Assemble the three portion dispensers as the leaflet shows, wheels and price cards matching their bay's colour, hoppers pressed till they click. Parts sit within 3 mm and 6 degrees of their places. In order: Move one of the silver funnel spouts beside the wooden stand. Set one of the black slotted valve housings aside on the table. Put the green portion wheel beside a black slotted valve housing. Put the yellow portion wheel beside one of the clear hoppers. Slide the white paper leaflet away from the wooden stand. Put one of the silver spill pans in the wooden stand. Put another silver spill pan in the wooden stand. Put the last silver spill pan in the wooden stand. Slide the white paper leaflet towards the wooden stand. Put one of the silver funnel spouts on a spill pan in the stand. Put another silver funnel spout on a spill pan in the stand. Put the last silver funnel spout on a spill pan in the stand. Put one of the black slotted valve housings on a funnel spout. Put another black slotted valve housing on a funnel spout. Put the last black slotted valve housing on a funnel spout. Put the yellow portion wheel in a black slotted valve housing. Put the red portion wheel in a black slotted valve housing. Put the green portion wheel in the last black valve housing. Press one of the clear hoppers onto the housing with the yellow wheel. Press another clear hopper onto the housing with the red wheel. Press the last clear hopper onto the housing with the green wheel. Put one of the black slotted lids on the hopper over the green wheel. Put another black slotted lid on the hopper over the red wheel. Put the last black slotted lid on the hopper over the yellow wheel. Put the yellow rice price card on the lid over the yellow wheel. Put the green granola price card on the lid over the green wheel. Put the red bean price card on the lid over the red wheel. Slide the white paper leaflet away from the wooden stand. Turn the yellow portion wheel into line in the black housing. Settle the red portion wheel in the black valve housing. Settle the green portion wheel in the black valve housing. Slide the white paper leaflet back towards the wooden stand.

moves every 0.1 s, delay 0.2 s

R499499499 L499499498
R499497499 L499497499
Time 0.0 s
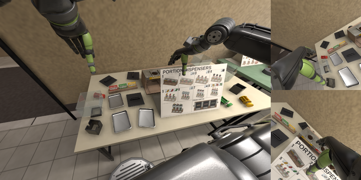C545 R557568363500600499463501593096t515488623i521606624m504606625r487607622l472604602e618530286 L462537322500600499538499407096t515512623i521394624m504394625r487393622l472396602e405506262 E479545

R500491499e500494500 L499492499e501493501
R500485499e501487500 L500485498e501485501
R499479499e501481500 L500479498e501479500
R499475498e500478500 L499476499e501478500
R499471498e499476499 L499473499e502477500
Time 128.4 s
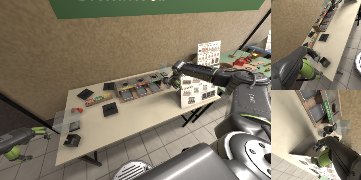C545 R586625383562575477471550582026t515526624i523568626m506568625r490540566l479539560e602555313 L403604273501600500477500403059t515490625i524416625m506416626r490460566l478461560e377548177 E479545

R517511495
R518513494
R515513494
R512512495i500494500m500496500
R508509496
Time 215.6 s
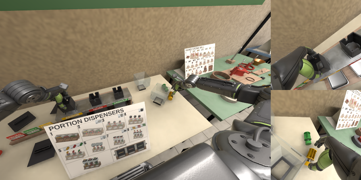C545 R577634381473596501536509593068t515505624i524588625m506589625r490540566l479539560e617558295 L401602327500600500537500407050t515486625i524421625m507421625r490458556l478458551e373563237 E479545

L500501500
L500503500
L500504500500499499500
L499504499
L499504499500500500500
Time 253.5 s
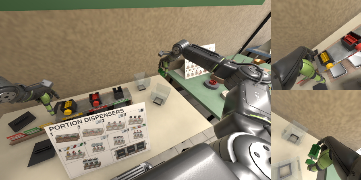C545 R547594395503600492472509596054t515500624i515593625m506545563r490542556l478542551e600551315 L396592315502600496537496407065t515508624i515399625m506456574r490460566l479461560e370558226 E479545

R451497474499497501500 L456503466
R452498473 L457503464
R452497473500498500500 L459503464
R451498473500497500500e474494515 L459504463
R452498474 L461504463501500501500
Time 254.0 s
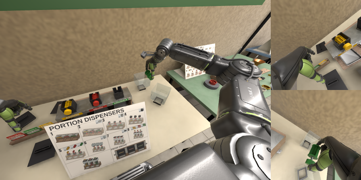C545 R521591381503600492468509594054t515500624i515593625m506545563r490542556l478542551e593548320 L372594297502600497537497407065t515508624i515399625m506456574r490460566l479461560e370555200 E479545

R452498473500498500500 L460504461
R453498474500498500500 L461503462
R453498474499498500500 L461503462
R453498474500498501500e462493511 L461504462501500500500
R455498475500498501500 L461504462
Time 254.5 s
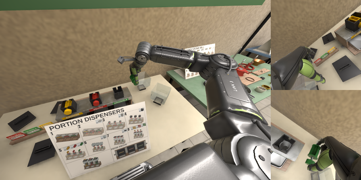C545 R495590366504600492465509593054t515500624i515593625m506545563r490542556l478542551e577546329 L350596277501600498537498407065t515508624i515399625m506456574r490460566l479461560e376549181 E479545

R461501478500498500500 L462503462
R474508485 L462504462500500501500
R486512492500499501500 L462504462
R496511497 L464503464
R501507499 L470506469
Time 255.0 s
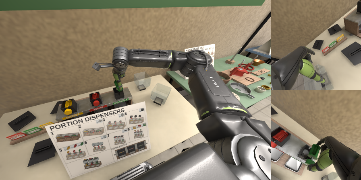C545 R472592354504600492462509592054t515500624i515593625m506545563r490542556l478542551e558545333 L328600256501600500537499407065t515508624i515399625m506456574r490460566l479461560e380546173 E479545

L480512480
L490516489500500501500
L497513495
L501507498
hold
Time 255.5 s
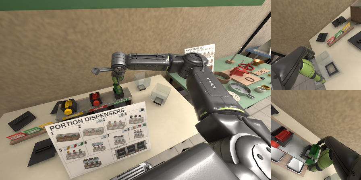C545 R471595354503600492461509592054t515500624i515593625m506545563r490542556l478542551e557547333 L314605243501600500537500407065t515508624i515399625m506456574r490460566l479461560e380548174 E479545

hold
R501499499
hold
hold
hold
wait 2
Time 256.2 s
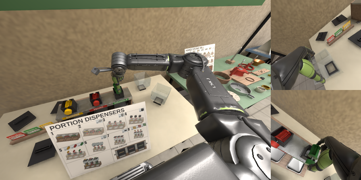C545 R471595354503600492461509592054t515500624i515593625m506545563r490542556l478542551e557547333 L314608242500600500537500407065t515508624i515399625m506456574r490460566l479461560e380548174 E479545

R503499500 L502498500
L503498501
R503500500
hold
R501499500
hold
R501500499501500500500
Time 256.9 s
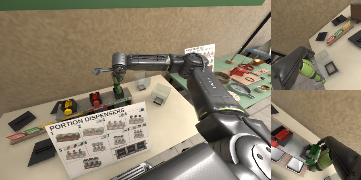C545 R471596354503600492461509592054t515500624i515593625m506545563r490542556l478542551e558547333 L314607243500600500537500407065t515508624i515399625m506456574r490460566l479461560e380548174 E479545

R500502499502500500500
R500504499
R501505499
R502505499
R502504500
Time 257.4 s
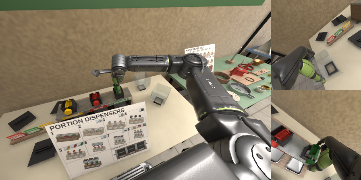C545 R471597354503600494461507592054t515500624i515593625m506545563r490542556l478542551e557548333 L314608243500600500537500407065t515508624i515399625m506456574r490460566l479461560e380548174 E479545

R501504500
R501504500
R501504500
R501504500
R501505499
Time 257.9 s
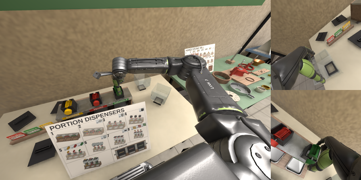C545 R471600354503600493461507592054t515500624i515593625m506545563r490542556l478542551e557549333 L314608243500600500537500407065t515508624i515399625m506456574r490460566l479461560e380548174 E479545

R501505499
R501504499
R501504500
R502504500
R502504499
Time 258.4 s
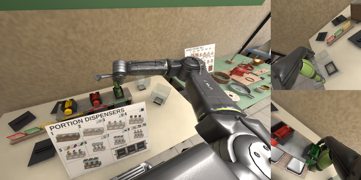C545 R471604354503600493461507592054t515500624i515593625m506545563r490542556l478542551e557551333 L314608243500600500537500407065t515508624i515399625m506456574r490460566l479461560e380548174 E479545

R501504499
R501505500
R501505500e499500501
R501505499e499499500 Le500505499
R501504499
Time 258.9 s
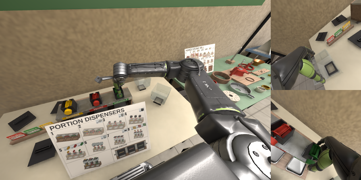C545 R471607354503600493461507592054t515500624i515593625m506545563r490542556l478542551e557553333 L314608243500600500537500407065t515508624i515399625m506456574r490460566l479461560e380548174 E479545

R501504499
R501503499
hold
R501499500
hold
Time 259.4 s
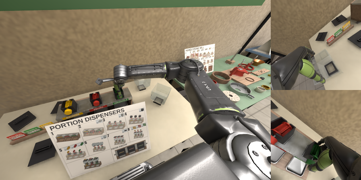C545 R471609354503600494461507592054t515500624i515593625m506545563r490542556l478542551e557553334 L314608243500600500537500407065t515508624i515399625m506456574r490460566l479461560e380549174 E479545

hold
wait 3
Rt501508501i500491501r500501500
Rt500502500i500498500r500501500
Rt500499500i500502500r500499500
Rt500497500i500504500r500499500
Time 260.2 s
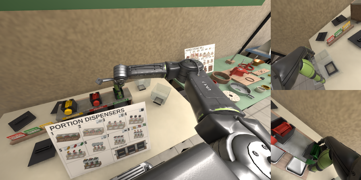C545 R471609354503600493461507592055t515499624i514593625m506545563r490542556l478542551e557553334 L314608243500600500537500407065t515508624i515399625m506456574r490460566l479461560e380549174 E479545

Rt500494500i500507500m500500501r500499501l500500501
Rt500493500i500506500m500499505r500500503l500499501
Rt501496500i501503500m500498507r500499504l501498505
Rm500499507r500499507l500499503
Rt500501500m500500506
Rr500500504l500500502
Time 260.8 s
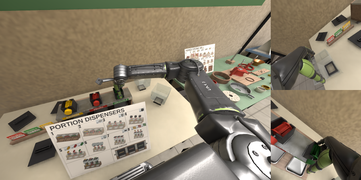C545 R471609354503600493461507592066t515491624i514602625m506543567r490541559l478540553e557553333 L314608243500600500537500407065t515508624i515399625m506456574r490460566l479461560e380549174 E479545

Rm500500503r500500502
Rr500500502
Rm500500501l500500502
Li500499500
Lt500505499i501493498m500498508r500500502
Rl501500501 Lt498515494i503483492m498485527r499496520l501502507
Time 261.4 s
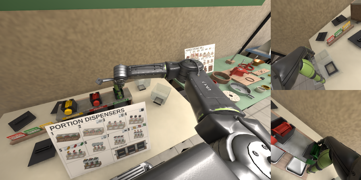C545 R471609354503600494461507592065t515492624i515601625m506543574r490540566l478540558e557553334 L314608243500600500537500407066t515508624i515398625m506456574r490460566l479461560e380549174 E479545

Lt500523487i505478487m497446540r496467545l498490533
Lt502522485i505480487m498424527r496428541l493452544
Rl500499501 Lt502515488i503487489m500429505r498417517l489417518
Lt499507493r501444496l492425491
Lt498502497
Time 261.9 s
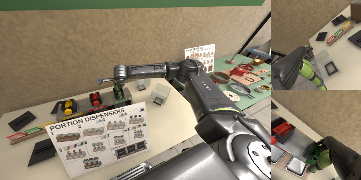C545 R471609354503600494461507592065t515492624i515601625m506543574r490540566l479540559e557553334 L314608243500600500537500407096t516532611i520374612m503395616r486412616l475436603e380549174 E479545

Lr501491495l500489490
L502501499t500495504i500505504m500505504r500502503l502503503
L502509500r500503503
L502518500500500499500i500505504m500505504r500505504
L502522500t500497503i501504503m500504503r500502502l501501501
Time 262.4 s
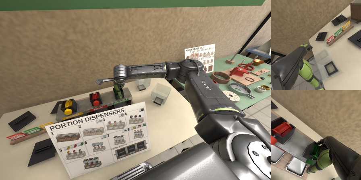C545 R471609354503600494461507592065t515492624i515601625m506543574r490540566l478539560e557553334 L314609243500600500537500407096t515534608i521373609m504372611r487373608l470379588e380549174 E479545

R501499499 L502521500t500497503i501504504m500505504r500504504l501503503
L502515500m500505504r500504504l501503503
L502508499t500497502i500504503m500505504r500506504l501503503
Lt500497502i500506504m500505504r500507504l500504504
Lt500497502i500506504m500505504r500506504l500505504
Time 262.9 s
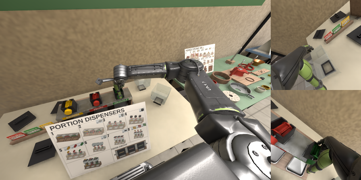C545 R471609354503600494461507592065t515492624i515601625m506543574r490540566l478539560e557553333 L315619243501600500537500407096t515529613i521379615m504380617r488380614l472384593e379550176 E479545

Lt500497502i500501500m500505503r500505503l500505504
L501499499t500496502i500499499m500506503r500505503l500505503
Lt500496502m500506503r500506503l500505504
Lt500495503m500505503r500501500l500505504
Lt500496503m500499500r500498499l500505503
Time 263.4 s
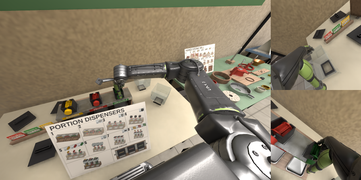C545 R471609354503600494461507592065t515492624i515601625m506543574r490540566l478539560e557553333 L315620243501600500537500407096t515523617i521383617m504387622r488388619l472391599e378550176 E479545

Lt500497502l500503502
Lt500495501i500503501m500503500r500501500l501500500
Lt500494501r500501500
Lt500493502i500505503m500506502l500502501
Lt500494502m500506502
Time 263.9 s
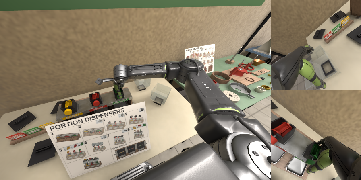C545 R471609354503600494461507592065t515492624i515601625m506543574r490540566l478539560e557553333 L314620243501600500537500407096t515518619i521383617m504388623r488388619l472393601e378550176 E479545

R502492499 L502492500t500494502i500503502m500507502r500501500
R502483499 L503483500t500492503i500503502m500508502l500501500
R501471500 L507473507t499491503i500505502m500509502l500499499
R502462500500499500500 L515467515t498490503l500498499
R515466502500495500500 L524467523t498488503
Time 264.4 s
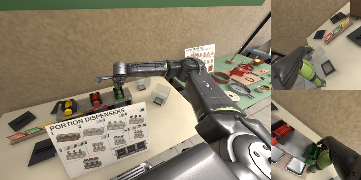C545 R471602354503600494461507592065t515492624i515601625m506543574r490540566l478539560e558550333 L316614244501600500537500407096t516516620i521386619m504389624r488389618l472395601e380549174 E479545

R533481505501490501500e535493494 L530469529500500499500
R546494507501489501500e549499489 L533470532t498486503i500505502m501510502l500501501e498501503
R551502509501489501500e551505485 L534471534500500499500
R552507508501489501500e553509480 L533472533t498485503i500507503m501511502l500502501
R551506508501489501500e549508477 L532471532500500499500t499484503i499508503m501512502r500502501l500502501
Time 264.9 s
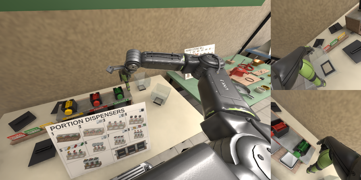C545 R488594358503600496447505585065t515492624i515602625m506543574r490540566l478539560e577547329 L331598260502600499537499407096t515515621i521386619m504388624r488388618l472394601e379548174 E479545

R551507508500489501500e545507474 L532473531500500498500
R551506509500489501500 L532472532t498482503i499509503m500513502r500503501l500499500
R552507509501489501500 L533472532499500499500
R552506509501489501500 L533471532499500499500
R553506509501489501500 L533471532t498483503i500509503m501513502r500504501l500502501
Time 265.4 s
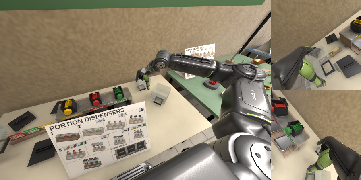C545 R516597363502600497430503572065t515492624i515602625m506543574r490540566l478539560e602551314 L348583278504600498538497407096t515514621i521386619m504388624r487388618l472394601e374550184 E479545

R553506509501488501500 L533471532500500499500
R551507508501489500500 L533472532
R547507507501490500500 L533472532500501499500l500498499e495498542
R536511505501492501500 L533472532e497493544
R521516503501495500500 L532472532500500499500e500491547
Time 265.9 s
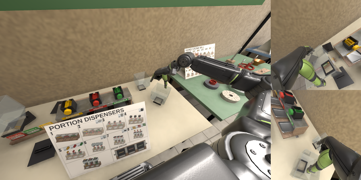C545 R540601368501600499418501557065t515492624i515602625m506543574r490540566l478539560e613553302 L364570294506600498537496407096t515514621i521387619m504388624r487389618l472398603e369552201 E479545

R509515501 L532477532499500498500e503490547
R503510499e500502500 L534480533t497483503l499501501e506491546
R501504499500500500500 L536488534e508493544
L536498534500500499500e510496541
L534508533e511499536
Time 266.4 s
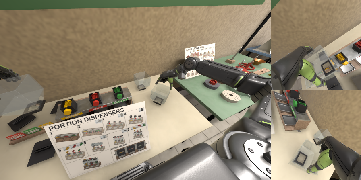C545 R549608369500600500415500552065t515492624i515602625m506543574r490540566l478539560e615554298 L382557313508600496537494407096t515514621i521387619m504388624r487388618l472396602e370548226 E479545

L532512532500500499500e512500533
L523514523
L514516512
L505515504
L501510500
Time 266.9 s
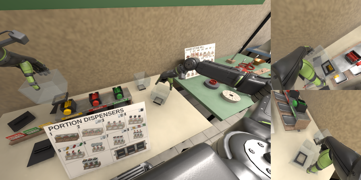C545 R549608369500600500415500552065t515492624i515602625m506543574r490540566l478539560e615554298 L398563329509599495537492407096t515514621i521387619m504388624r487388618l471396602e375547244 E479545

L499505498t497484503r501505502
hold
hold
L500498499
hold
hold
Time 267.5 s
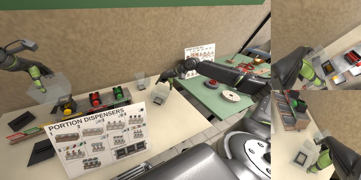C545 R549608369500600500415500552065t515492624i515602625m506543574r490540566l478539560e615554298 L399567330509599496537493407096t515514621i521387619m504388624r488388619l471396603e375549244 E479545

hold
Li501508503r500506502l501500500
hold
R498498498 L499499498
L498499497
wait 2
L500499499
hold
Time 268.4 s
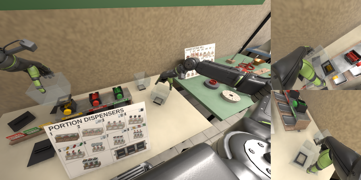C545 R548608369500600500415500552065t515492624i515602625m506543574r490540566l478539560e615554298 L398567329509599496537493407096t515515621i522387619m504388624r488389619l472396602e375550244 E479545

L500499498499501500500
L500499496499502499500
L500498495499502499500
L500498495
L500498497499501500500
hold
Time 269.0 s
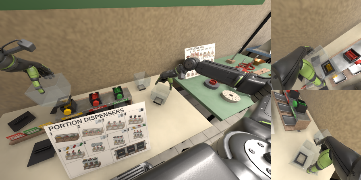C545 R548608369500600500415500552065t515492624i515602625m506543574r490540566l478539560e615554298 L398567328510599494535491407096t515515621i522387619m504388624r488389619l472396602e375550244 E479545

Lt497484503i500508503m500512502r500507503l499501501
hold
hold
Lt497485503r500509503
hold
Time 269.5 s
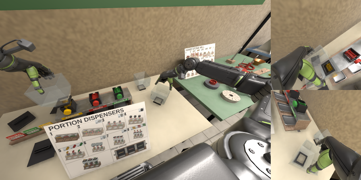C545 R548608369500600500415500552065t515492624i515602625m506543574r490540566l478539560e615554298 L398567328510599493534490406096t515515621i521387619m504388624r488389619l471397603e375549244 E479545

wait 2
L500501498501500500500
L500503498501501501500
L500504499
L501503499
L502502498
L503500497
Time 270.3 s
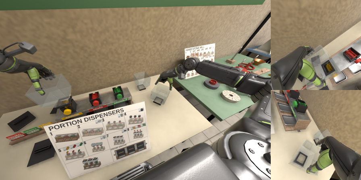C545 R548608369500600500415500552065t515492624i515602625m506543574r490540566l478539560e615554298 L398569328509599494533491406096t515515621i521387619m504389624r487389620l471397603e374550243 E479545

L504499497
L504498497
L504499497501500501500
L504499497501500503500
L504500497501500503500
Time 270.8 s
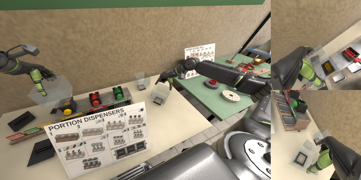C545 R548608369500600500415500552065t515492624i515602625m506543574r490540566l478539560e615554298 L400570327509599494533491406096t515515621i521387619m504389624r487389620l471397603e374551243 E479545

L504500497502500503500
L504500496502500503500
L504500497501500503500
L502502498501500503500
L502503498501500502500
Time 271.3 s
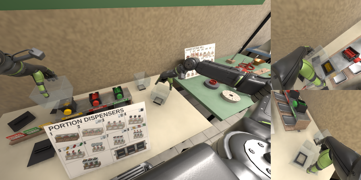C545 R548608369500600500415500552065t515492624i515602625m506543574r490540566l478539560e615554298 L403571326502600497534496406096t515515621i521387619m504389624r487389620l471397603e374551243 E479545

L501503498501499501500
L500504498
L499504499500500500500
L499506499
L500508499
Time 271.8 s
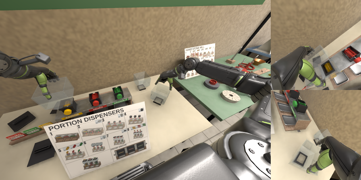C545 R548608369500600500415500552065t515492624i515602625m506543574r490540566l478539560e615554298 L403572326499600498535499406096t514515621i521387619m504389624r487389620l471397603e374552243 E479545

L500511499
L499513499
L499514498t501480504i500509503m500511502r500504501l501500500
L499517499
L498500500500500500500
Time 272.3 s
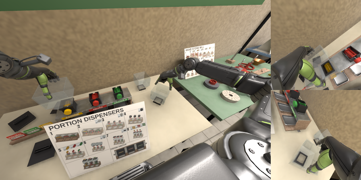C545 R548608369500600500415500552065t515492624i515602625m506543574r490540566l478539560e614554299 L403573327499600499535499406096t514515621i521387619m504389624r487389620l471396603e373552243 E479545

L499498499499500500500
hold
Lt498481503r501504501
hold
hold
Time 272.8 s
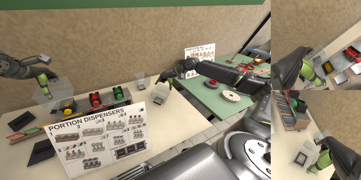C545 R548608369500600500415501552065t515492624i515602625m506543574r490540566l478539560e615554298 L403573327499600498535499406096t516514621i521386619m504388624r487388619l472396603e374552243 E479545

L499500498t497484503i500509504m501511502r500503501
Lt499493502i500504502m500505501r500502501
Lt500501500i500500499m500499500r500499500l500499500
Lt500503498i500498498m500498498r500498498l500498499
L500500499t500504497i500496497m500496497r500496497l500497498
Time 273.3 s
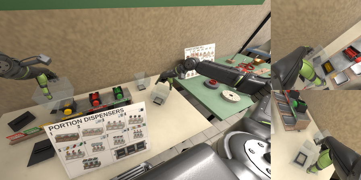C545 R548608369500600500415500552065t515492624i515602625m506543574r490540566l478539560e615554298 L403573326499600499535499406096t516514621i521385618m504387624r487387619l472396603e374552242 E479545

Lt505509495i500491494m500492493r500492494l499486489
Lt501509495m500492493r500494496l500486488
Lt499506497i500498499m500496496l500490491
Lt496502498i500504503m500500499l500497497
hold
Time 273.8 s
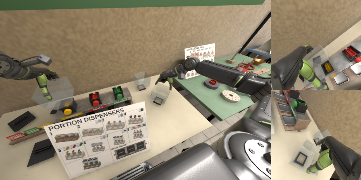C545 R548608369500600500415500552065t515492624i515602625m506543574r490540566l478539560e615554298 L403573326499600498535499406096t518525616i521376612m504378616r487380613l472384593e374552243 E479545

hold
Rt500499500i500501500 Li500500501
Rt500495498i501507497m500502507r500500502
Rt498485494i503516492m498515527r499504520l501498507
Rt500478488i504523487m497553540r496532545l498512535
Rt501477485i505524483m498576527r495572541l493550544 Lt500501500
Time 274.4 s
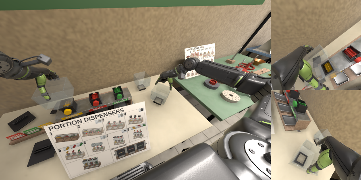C545 R548608369500600500415500552067t515491624i515602625m506543576r490540567l478539560e615554298 L403573326499600498535499406096t515526615i521380616m504379616r487379613l472384593e374552243 E479545

Rt500486488m500571505r497585516l490581520
Rt501494493r501560494l492570493
Rt500498497l498536482
Rm500504498r502507495l501511489
R500501499t500504504i500495504m500496504r500496504l502501498
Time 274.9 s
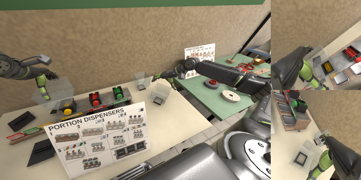C545 R548608369500600500415500552096t515464607i521629607m504628609r487627607l469616593e615554298 L403573326499600498535499406096t515527615i521380616m504379616r487379613l472384593e374552243 E479545

R500506499r500496504
R500513499t500504504i500496504m500495504r500496504
R500518499t500504503i500497503m500496503r500497503
R500519499500501500500t500504503i500497503
R500517499t500502501i500499500m500499500
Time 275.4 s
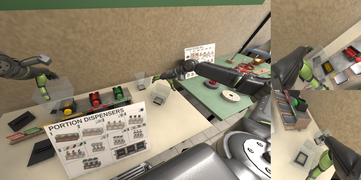C545 R548611369500600500415500552096t515468610i521625611m504625612r487625609l472616593e615554298 L403573326499600498535499406096t515527615i521380616m504379616r487379613l472384593e374552243 E479545

R500513499t500499499i500499501m500499501r500497502l500498502
R499508498t500503502i500495504m500496504r500493504l500495504
R499504498t500503502i500496503l500495504
Ri500495504m500495504r500494504l500495504
Rt500502501i500495503m500494503r500496503l500495504
